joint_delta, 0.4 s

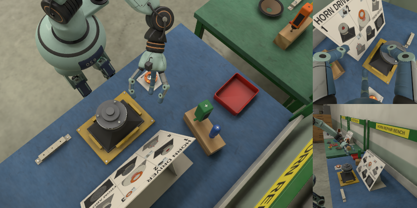R joints -17 9 114 -66 55 -122, 492 -35 1105, 42 -62 -66, -90 -19 -40, 85, tips 0 -51 147, 44 25 147, -43 25 147. Torso joints 273. Base. Camera 769 -290 1909, -27 29 -92, 71 70 1

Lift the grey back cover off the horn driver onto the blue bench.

R627477435779514426501t500500500i500500500m500500500 B500500500
